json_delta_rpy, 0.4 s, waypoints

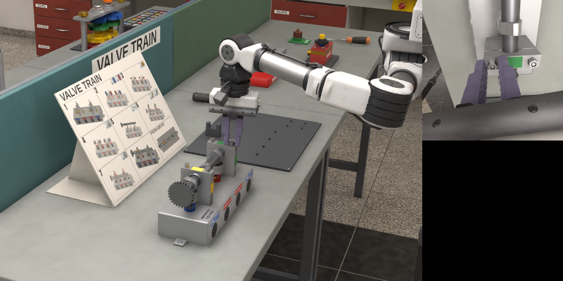R 602 271 1015, 1 -1 -100, 99 14 0, 16. Base. Camera 146 1753 1671, 30 -87 -39, -94 -34 3

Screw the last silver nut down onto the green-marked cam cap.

{"arm": {"position": {"x": -0.4, "y": 0.4, "z": -0.1}, "rotation": {"roll": 0.3, "pitch": 0.8, "yaw": 51.5}}}
